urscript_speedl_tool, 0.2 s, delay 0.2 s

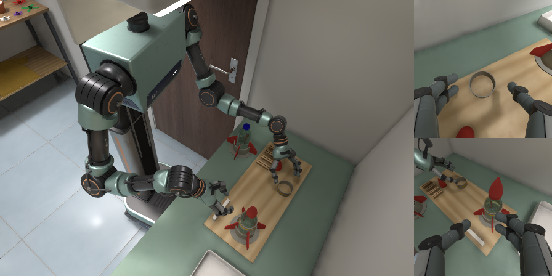R 99 845 378, 67 74 6, 8 1 -100, 42, tips 0 -30 145, 12 29 146, -12 29 147. L 382 969 553, 24 73 -64, -94 0 -35, 87, tips 0 53 146, 12 -52 147, -12 -52 147. Base. Camera 1060, 3 79 62, 100 -3 0

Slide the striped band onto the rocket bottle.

speedl(in_tool([-0.001, 0.000, -0.002, 0.00, 0.00, 0.00]), a=5) # right
rq_move(169) # right
set_thumb([0.000, 0.000, 0.000]) # right
set_index([0.000, 0.000, 0.000]) # right
set_middle([0.000, 0.000, 0.000]) # right
speedl(in_tool([0.002, -0.002, -0.002, 0.00, 0.00, 0.00]), a=5) # left
rq_move(78) # left
set_thumb([0.000, 0.000, 0.000]) # left
set_index([0.000, 0.000, 0.000]) # left
set_middle([0.000, 0.000, 0.000]) # left
set_base([0.000, 0.000, 0.00])
